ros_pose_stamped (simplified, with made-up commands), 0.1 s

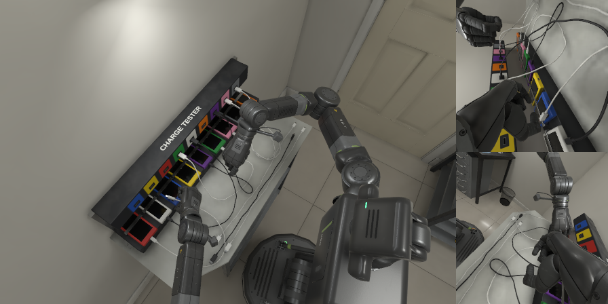R 395 -211 163, 0 0 -100, 24 97 0, 11, tips 17 28 107, 17 65 108, 6 43 74, -10 41 66, -22 40 59. L 554 -44 117, 72 -8 -69, 12 99 0, 11, tips 17 -28 107, 17 -65 108, 6 -43 72, -10 -39 64, -22 -40 58. Base. Camera 280 191 1049, 17 -44 -88, -94 -34 -1
right_pose: {position: {x: 0.3947, y: -0.2109, z: 0.1626}, orientation: {x: -0.119, y: -0.993, z: 0.001, w: 0.002}}
right_gripper: {position: 0.0107}
right_thumb: {thumb_x: 0.0172, thumb_y: 0.0284, thumb_z: 0.1067}
right_index: {index_x: 0.0174, index_y: 0.0650, index_z: 0.1078}
right_middle: {middle_x: 0.0065, middle_y: 0.0432, middle_z: 0.0739}
right_ring: {ring_x: -0.0100, ring_y: 0.0406, ring_z: 0.0656}
right_little: {little_x: -0.0215, little_y: 0.0396, little_z: 0.0592}
left_pose: {position: {x: 0.5539, y: -0.0437, z: 0.1165}, orientation: {x: 0.055, y: 0.917, z: -0.021, w: 0.394}}
left_gripper: {position: 0.0106}
left_thumb: {thumb_x: 0.0172, thumb_y: -0.0284, thumb_z: 0.1074}
left_index: {index_x: 0.0174, index_y: -0.0654, index_z: 0.1079}
left_middle: {middle_x: 0.0063, middle_y: -0.0425, middle_z: 0.0722}
left_ring: {ring_x: -0.0100, ring_y: -0.0394, ring_z: 0.0645}
left_little: {little_x: -0.0216, little_y: -0.0400, little_z: 0.0576}
base: {forward: 0.0000, left: 0.0000, turn_left: 0.000}

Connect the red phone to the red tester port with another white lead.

right_pose: {position: {x: 0.3944, y: -0.2110, z: 0.1628}, orientation: {x: -0.120, y: -0.993, z: 0.001, w: 0.002}}
right_gripper: {position: 0.0108}
right_thumb: {thumb_x: 0.0172, thumb_y: 0.0285, thumb_z: 0.1067}
right_index: {index_x: 0.0172, index_y: 0.0648, index_z: 0.1078}
right_middle: {middle_x: 0.0064, middle_y: 0.0432, middle_z: 0.0733}
right_ring: {ring_x: -0.0100, ring_y: 0.0406, ring_z: 0.0650}
right_little: {little_x: -0.0213, little_y: 0.0395, little_z: 0.0585}
left_pose: {position: {x: 0.5840, y: -0.0437, z: 0.1075}, orientation: {x: 0.002, y: 0.911, z: 0.003, w: 0.412}}
left_gripper: {position: 0.0128}
left_thumb: {thumb_x: 0.0172, thumb_y: -0.0277, thumb_z: 0.1061}
left_index: {index_x: 0.0171, index_y: -0.0664, index_z: 0.1079}
left_middle: {middle_x: 0.0063, middle_y: -0.0431, middle_z: 0.0735}
left_ring: {ring_x: -0.0100, ring_y: -0.0404, ring_z: 0.0657}
left_little: {little_x: -0.0216, little_y: -0.0401, little_z: 0.0588}
